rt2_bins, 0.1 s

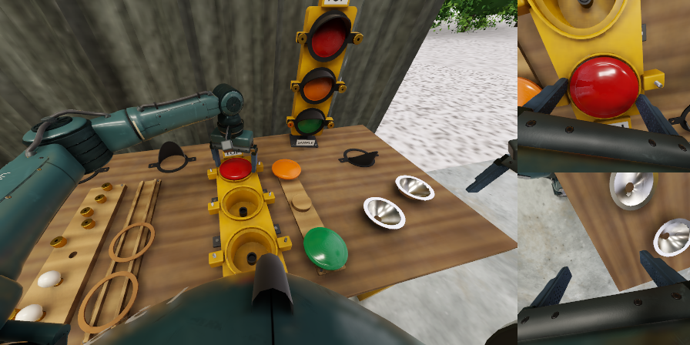R 321 -448 1026, 0 0 -100, 100 5 0, 110. L 527 100 933, -1 0 -100, 17 99 0, 110. Base. Head 3 44. Camera 111 4 1307, 72 4 -69, 5 -100 0

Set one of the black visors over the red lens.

0 128 128 128 128 128 128 0 128 128 137 128 128 128 0 128 128 128 128 128
